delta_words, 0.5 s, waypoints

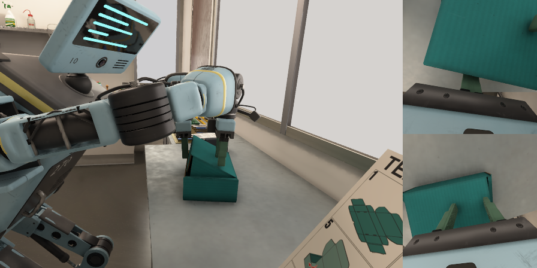R 67 240 661, -3 100 -1, 3 -1 -100, 60. L -40 271 760, 8 100 0, 4 0 -100, 0. Base. Camera 351, 1 25 97, 100 -5 0

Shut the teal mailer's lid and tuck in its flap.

R left 4 down 18 tipaway 0 open 1 L left 23 up 20 away 14 tipright 3 B500500500
